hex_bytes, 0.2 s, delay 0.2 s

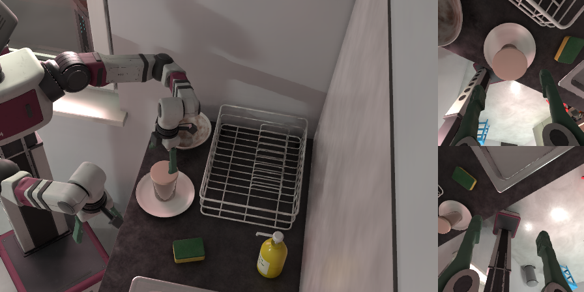R -236 1252 724, 0 100 0, -82 0 -57, 100. L -92 1383 1054, -10 99 -7, 57 0 -82, 100. Camera 1594, 5 78 62, 100 -6 0

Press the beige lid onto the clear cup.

8008008008008008000008007FE7FA7FC8077FF000
